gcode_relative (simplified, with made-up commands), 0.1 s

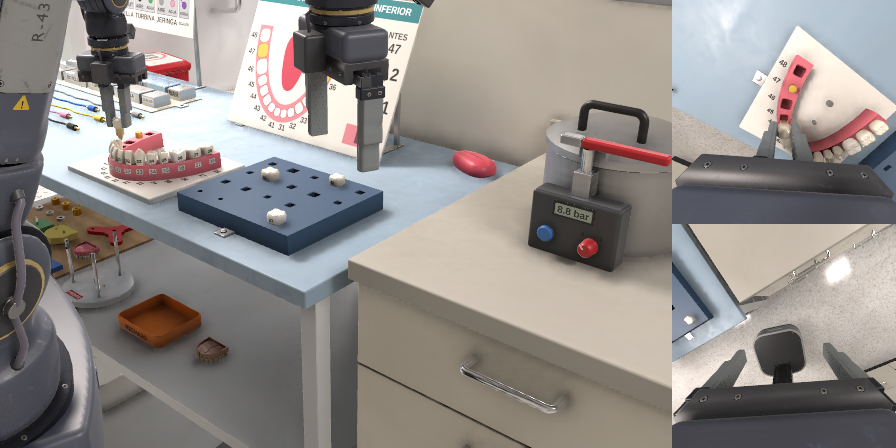R 443 -139 253, 0 1 -100, -12 -99 -1, 110. L 420 583 91, 0 0 -100, 70 -71 0, 19. Base. Camera 34 -781 511, 48 77 -42, 85 -53 -1

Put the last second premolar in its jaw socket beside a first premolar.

T2 G91 G1 X0.3 Y-0.4 Z-6.2 A0.0 B0.0 C0.0 S0.5
